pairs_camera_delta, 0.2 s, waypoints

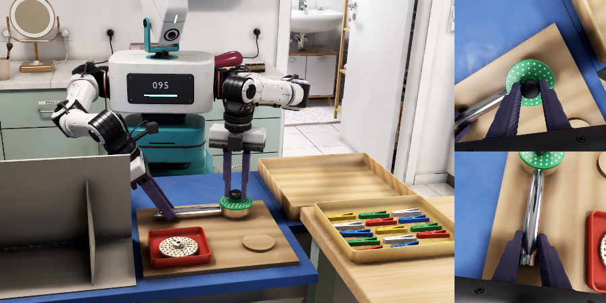R -142 143 1312, 50 77 40, 20 35 -91, 25. L 21 99 1333, -2 94 35, 98 9 -17, 29. Base. Camera 634, 2 -94 -35

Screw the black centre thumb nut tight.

R: position x=+1 y=+2 z=+0 rotation rx=+0.2 ry=-0.6 rz=-0.4 grip=-24 | L: position x=+0 y=+2 z=+1 rotation rx=-0.2 ry=+10.3 rz=+3.9 grip=+10 | base forward=+0 left=+0 turn_left=+0.0
